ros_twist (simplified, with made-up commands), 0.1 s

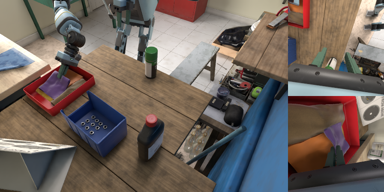R 748 -53 64, 72 -19 -67, 64 -19 74, 4. L 434 179 244, 20 -6 -98, -94 27 -21, 54. Base. Camera 1281 628 750, -61 -24 -75, -36 93 -1

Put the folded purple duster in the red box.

right_twist: {linear: {x: -0.009, y: 0.001, z: -0.013}, angular: {x: -0.01, y: 0.07, z: 0.00}}
right_gripper: {position: 0.000}
left_twist: {linear: {x: 0.000, y: 0.000, z: 0.000}, angular: {x: 0.00, y: 0.00, z: 0.00}}
left_gripper: {position: 0.054}
cmd_vel: {linear: {x: 0.000, y: 0.000}, angular: {z: 0.00}}
